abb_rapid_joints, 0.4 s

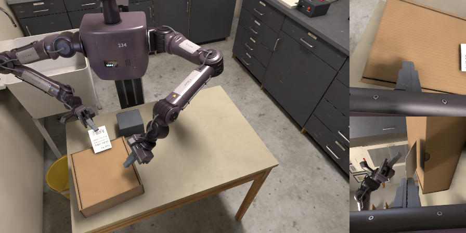R joints 13 81 -83 138 44 1 129, 381 -122 924, 79 60 -11, -11 -4 -99, 0. L joints 97 39 -106 90 -38 19 88, 585 28 935, 18 -64 -75, -90 -41 13, 0. Torso joints 681. Base. Camera 1094 165 1759, -67 7 -74, 11 99 0
T_ROB_R: MoveAbsJ [13.3,81.0,-82.5,137.8,43.6,1.1,129.4], vmax, fine, tool0;
T_ROB_R: g_MoveTo 0.1;
T_ROB_L: MoveAbsJ [96.9,38.7,-106.2,90.1,-37.7,19.1,87.5], vmax, fine, tool0;
T_ROB_L: g_MoveTo 0.0;
Set_torso [681.1];
Set_base [0.0,0.0,0.0];

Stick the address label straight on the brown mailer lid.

T_ROB_R: MoveAbsJ [28.4,77.1,-78.5,131.5,26.8,-8.6,144.6], vmax, fine, tool0;
T_ROB_R: g_MoveTo 0.4;
T_ROB_L: MoveAbsJ [95.5,36.2,-105.2,91.4,-37.1,15.7,89.7], vmax, fine, tool0;
Set_base [-0.1,0.2,0.0];
